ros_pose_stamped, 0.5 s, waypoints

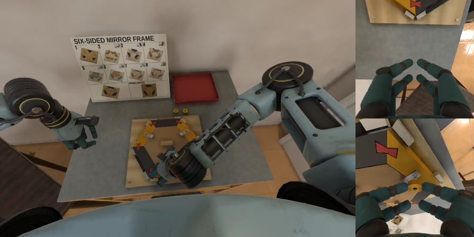R 253 39 56, 28 33 -90, -77 64 0, 20, tips 19 -18 109, 19 19 109, -19 15 107, -19 -14 107. L 340 290 140, 0 0 -100, -100 -1 0, 7, tips 19 12 131, 19 -11 131, -19 -12 131, -19 11 131. Base. Head -5 58. Camera 121 -4 587, 53 -5 -85, -9 -100 0
right_pose: {position: {x: 0.2528, y: 0.0391, z: 0.0559}, orientation: {x: -0.413, y: 0.884, z: 0.094, w: 0.200}}
right_gripper: {position: 0.0198}
right_thumb: {thumb_x: 0.0185, thumb_y: -0.0175, thumb_z: 0.1093}
right_index: {index_x: 0.0186, index_y: 0.0185, index_z: 0.1094}
right_middle: {middle_x: -0.0186, middle_y: 0.0146, middle_z: 0.1075}
right_ring: {ring_x: -0.0186, ring_y: -0.0145, ring_z: 0.1074}
left_pose: {position: {x: 0.3405, y: 0.2904, z: 0.1402}, orientation: {x: 0.712, y: -0.702, z: 0.002, w: 0.001}}
left_gripper: {position: 0.0070}
left_thumb: {thumb_x: 0.0186, thumb_y: 0.0119, thumb_z: 0.1313}
left_index: {index_x: 0.0186, index_y: -0.0112, index_z: 0.1308}
left_middle: {middle_x: -0.0186, middle_y: -0.0116, middle_z: 0.1308}
left_ring: {ring_x: -0.0186, ring_y: 0.0112, ring_z: 0.1309}
base: {forward: 0.0000, left: 0.0000, turn_left: 0.000}
head: {pan: -0.088, tilt: 1.012}

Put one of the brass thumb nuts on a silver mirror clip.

right_pose: {position: {x: 0.2527, y: 0.0387, z: 0.0550}, orientation: {x: -0.411, y: 0.883, z: 0.095, w: 0.204}}
right_gripper: {position: 0.0047}
right_thumb: {thumb_x: 0.0185, thumb_y: -0.0149, thumb_z: 0.1081}
right_index: {index_x: 0.0186, index_y: 0.0144, index_z: 0.1069}
right_middle: {middle_x: -0.0186, middle_y: 0.0140, middle_z: 0.1077}
right_ring: {ring_x: -0.0186, ring_y: -0.0139, ring_z: 0.1075}
left_pose: {position: {x: 0.3405, y: 0.2903, z: 0.1402}, orientation: {x: 0.712, y: -0.702, z: 0.002, w: 0.000}}
left_gripper: {position: 0.0073}
left_index: {index_x: 0.0186, index_y: -0.0116, index_z: 0.1309}
left_middle: {middle_x: -0.0186, middle_y: -0.0119, middle_z: 0.1310}
left_ring: {ring_x: -0.0186, ring_y: 0.0116, ring_z: 0.1311}
base: {forward: 0.0000, left: 0.0001, turn_left: 0.000}
